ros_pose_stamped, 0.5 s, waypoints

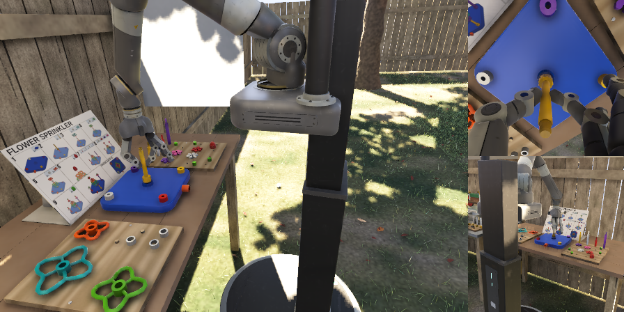R 538 86 112, 0 0 -100, -57 -82 0, 9, tips 0 -17 175, 30 95 176, 0 14 177, -30 95 176. Base. Camera -105 833 559, 32 -84 -43, -94 -33 -5
pose: {position: {x: 0.5381, y: 0.0855, z: 0.1123}, orientation: {x: -0.955, y: 0.297, z: -0.001, w: 0.001}}
gripper: {position: 0.0085}
thumb: {thumb_x: 0.0000, thumb_y: -0.0174, thumb_z: 0.1749}
index: {index_x: 0.0303, index_y: 0.0953, index_z: 0.1764}
middle: {middle_x: 0.0000, middle_y: 0.0144, middle_z: 0.1767}
ring: {ring_x: -0.0303, ring_y: 0.0952, ring_z: 0.1763}
base: {forward: 0.0000, left: 0.0000, turn_left: 0.000}

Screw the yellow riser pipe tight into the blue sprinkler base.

pose: {position: {x: 0.5363, y: 0.0846, z: 0.1134}, orientation: {x: -0.633, y: 0.774, z: 0.000, w: -0.001}}
gripper: {position: 0.0000}
thumb: {thumb_x: 0.0000, thumb_y: 0.0101, thumb_z: 0.1604}
index: {index_x: 0.0303, index_y: 0.0949, index_z: 0.1766}
middle: {middle_x: 0.0000, middle_y: -0.0251, middle_z: 0.1531}
ring: {ring_x: -0.0303, ring_y: 0.0948, ring_z: 0.1765}
base: {forward: -0.0001, left: 0.0000, turn_left: 0.002}
